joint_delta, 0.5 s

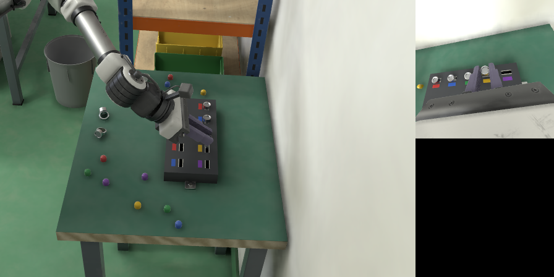R joints -49 103 103 120 140 56 93, 830 -86 873, 78 -10 -61, -13 -99 0, 19. Torso joints 559. Camera 577 -927 1701, 21 69 -69, 97 -22 8

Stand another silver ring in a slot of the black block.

R502494505497508500497499
